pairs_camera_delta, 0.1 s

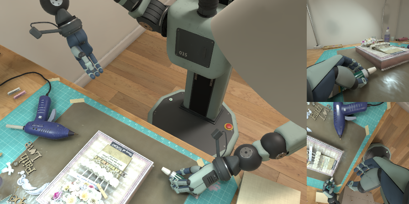R -167 -83 724, 57 80 -18, -6 27 96, 27, tips 13 19 105, 18 59 105, 3 59 105, -10 59 102. L 63 213 736, -71 17 68, 54 -50 68, 18, tips 13 -22 105, 20 -53 106, 5 -53 105, -9 -36 46. Camera 722, -1 -63 -77

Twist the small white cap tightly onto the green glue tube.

R: position x=-2 y=-5 z=+0 rotation rx=-1.5 ry=-1.9 rz=+0.3 grip=+1 thumb thumb_x=+0 thumb_y=+0 thumb_z=-1 index index_x=+0 index_y=+1 index_z=+0 middle middle_x=+0 middle_y=+1 middle_z=+0 ring ring_x=+0 ring_y=+0 ring_z=+0 | L: position x=+0 y=+1 z=+2 grip=-15 thumb thumb_x=+1 thumb_y=-13 thumb_z=-3 index index_x=-1 index_y=+7 index_z=-2 middle middle_x=+0 middle_y=+5 middle_z=-2 ring ring_x=+0 ring_y=+0 ring_z=+0
